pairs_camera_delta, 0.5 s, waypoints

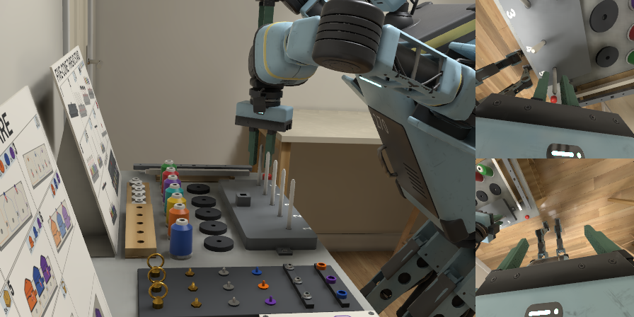R 66 -314 1410, -7 97 25, -7 -25 96, 110. L 48 4 1210, -7 97 25, -91 -16 38, 23. Base. Camera 383, 7 -97 -25

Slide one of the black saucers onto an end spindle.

R: position x=+0 y=+0 z=+0 | L: position x=-1 y=-21 z=-14 rotation rx=+0.0 ry=+0.0 rz=-0.1 grip=+36 | base forward=+0 left=+0 turn_left=+0.0
